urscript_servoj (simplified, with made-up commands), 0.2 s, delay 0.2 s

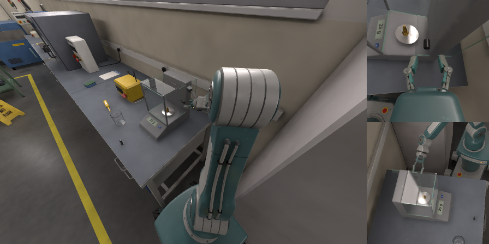R joints 41 11 123 93 35 41, 481 -250 206, 83 3 -55, 21 -94 27, 41. Camera 8 108 664, 57 -39 -72, -56 -83 0
servoj([0.7180, 0.1877, 2.1513, 1.6201, 0.6106, 0.7095])
rq_move(106)

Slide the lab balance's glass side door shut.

servoj([0.6568, 0.2477, 2.0813, 1.6500, 0.5656, 0.7241])
rq_move(139)
